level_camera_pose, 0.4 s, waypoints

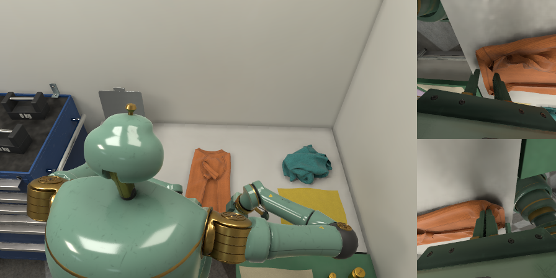R 59 1085 583, -42 91 2, -6 -1 -100, 2. L -36 1101 558, 46 87 -16, 33 0 94, 30. Base. Camera 1131, -1 74 68, 100 1 0
R515771396458591502494499400002 L491775390546587484533500594030 B500500500

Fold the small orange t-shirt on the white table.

R515771396459591502494499400000 L490776391
